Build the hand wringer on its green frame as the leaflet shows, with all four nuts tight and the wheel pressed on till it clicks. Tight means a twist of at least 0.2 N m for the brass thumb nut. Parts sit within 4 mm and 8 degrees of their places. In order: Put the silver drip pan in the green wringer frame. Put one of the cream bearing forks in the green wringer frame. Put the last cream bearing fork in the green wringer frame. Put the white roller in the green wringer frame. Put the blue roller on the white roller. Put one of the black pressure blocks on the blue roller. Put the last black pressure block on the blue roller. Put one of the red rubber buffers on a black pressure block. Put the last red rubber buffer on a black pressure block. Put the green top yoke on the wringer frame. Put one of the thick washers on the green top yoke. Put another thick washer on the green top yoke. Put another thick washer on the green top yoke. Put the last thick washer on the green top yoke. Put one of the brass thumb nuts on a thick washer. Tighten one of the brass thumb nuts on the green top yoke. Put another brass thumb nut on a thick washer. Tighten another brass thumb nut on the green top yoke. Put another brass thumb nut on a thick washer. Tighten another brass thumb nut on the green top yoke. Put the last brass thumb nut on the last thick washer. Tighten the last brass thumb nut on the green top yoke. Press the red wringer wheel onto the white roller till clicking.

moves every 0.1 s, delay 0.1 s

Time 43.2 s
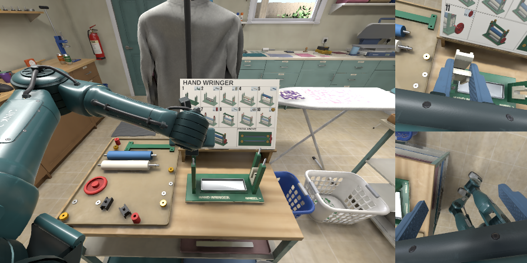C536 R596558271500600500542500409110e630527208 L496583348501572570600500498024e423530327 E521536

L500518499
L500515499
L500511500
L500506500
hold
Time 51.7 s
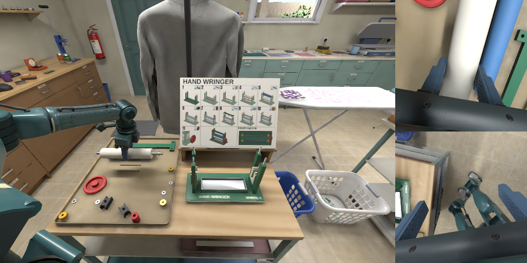C536 R597557271500600500542500409110e630527208 L425619370479598500501500600043e395544311 E521536

L537447492e509484507
L537446491e512483510
L538447491e516483512
L544455490e520485514
L550464488e528486518
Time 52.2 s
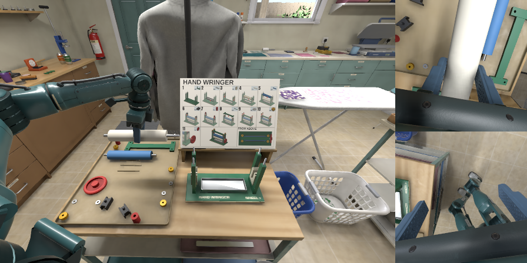C536 R597557271501600500542500409110e630527208 L447589365479598500500500600043e400536315 E521536

L556478487500501500500e534489520
L560490486e538493520
L561497485e542495519
L561499485e545497517
L561498485e547497514
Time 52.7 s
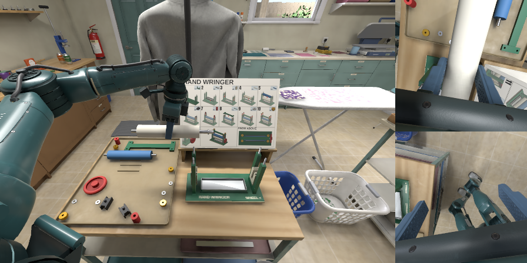C536 R596557271501600500542500409110e630527208 L475581358479598500501500600043e419532325 E521536

L562498485e551496511
L562498485501501500500
L560499485
L556502487
L549506489
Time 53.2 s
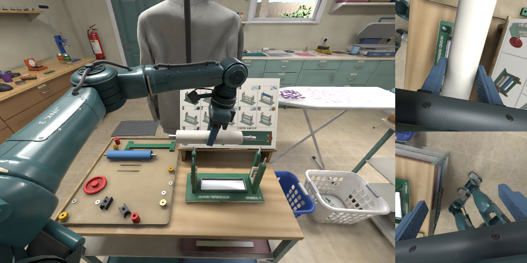C536 R596557271501600500542500409110e630527208 L512581349479598500502500600043e448530330 E521536

L535511492
L521514495
L508509498e509503499
L502502500e501497499
hold
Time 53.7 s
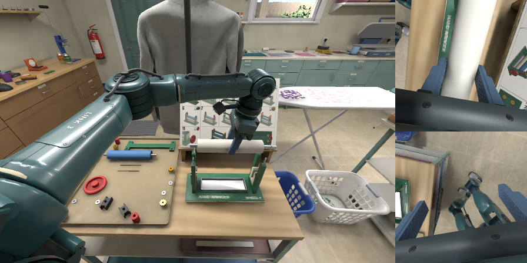C536 R596557271500600500542500409110e630527208 L526587346479598501502500600043e464534329 E521536

hold
hold
hold
L499498500
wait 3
L500513500
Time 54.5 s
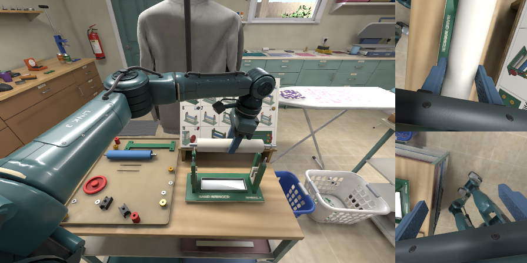C536 R596557271500600500542500409110e630527208 L525587346479598501502500600043e464533329 E521536

L500529500499500499500
L500541500
L501544501
L501537500
L500525499
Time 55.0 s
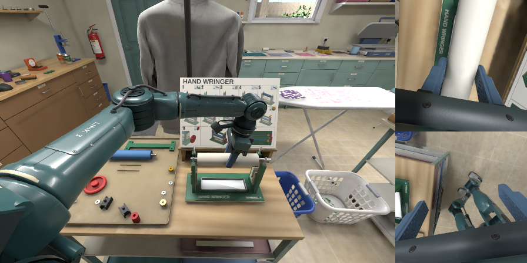C536 R596557271500600500542500409110e630527208 L525606346480598500502501600043e464542329 E521536

L500511499
hold
hold
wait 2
L500503500e502499500
L500509500501499500500e500503499
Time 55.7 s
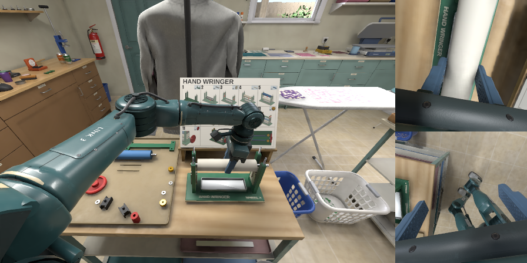C536 R596557271500600500542500409110e630527208 L525611346480598500502500600043e464546329 E521536

L500516500e502507499
L501520500e502509498
L500526499e504513498
L500528500e503515497
L500524500e504513497
